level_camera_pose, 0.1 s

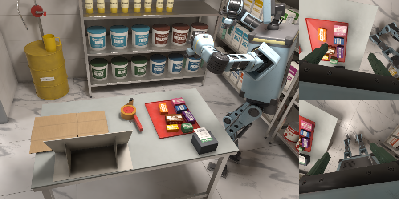R 593 648 1636, 0 100 0, 58 0 81, 110. L 343 789 1412, 0 100 0, 99 0 17, 110. Base. Camera 1124, 4 61 79, 100 -6 0
R648662659500600500558500581110 L586697603500600500599500517110 B500500500

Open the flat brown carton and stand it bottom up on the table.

R649662659499600500558500581110 B508497506
